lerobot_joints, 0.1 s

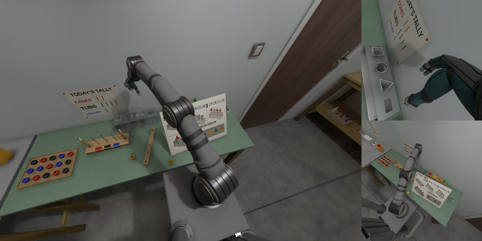R joints -20 50 3 40 5 56 -16, 630 257 290, -2 -6 -100, 81 58 -6, 63, tips 13 2 105, 18 77 105, 3 77 105. Torso joints 593. Base. Camera 12 141 757, 58 -16 -80, -26 -97 0
{"j1.pos": -20.4, "j2.pos": 50.4, "j3.pos": 3.0, "j4.pos": 40.3, "j5.pos": 4.6, "j6.pos": 56.0, "j7.pos": -16.3, "grip.pos": 78, "thumb_x.pos": 12.5, "thumb_y.pos": 1.5, "thumb_z.pos": 104.9, "index_x.pos": 17.8, "index_y.pos": 77.3, "index_z.pos": 105.4, "middle_x.pos": 3.1, "middle_y.pos": 77.1, "middle_z.pos": 105.2, "t1.pos": 592.9, "forward.pos": 0.0, "left.pos": 0.0, "turn_left.pos": 0.0}

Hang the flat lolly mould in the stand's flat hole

{"j1.pos": -10.6, "j2.pos": 44.5, "j3.pos": 10.0, "j4.pos": 47.6, "j5.pos": 9.7, "j6.pos": 59.5, "j7.pos": -35.3, "grip.pos": 78, "thumb_x.pos": 12.6, "thumb_y.pos": 1.7, "thumb_z.pos": 104.9, "index_x.pos": 17.8, "index_y.pos": 76.9, "index_z.pos": 105.4, "middle_x.pos": 3.1, "middle_y.pos": 77.7, "middle_z.pos": 105.1, "t1.pos": 592.9, "forward.pos": -0.1, "left.pos": -0.2, "turn_left.pos": 0.0}
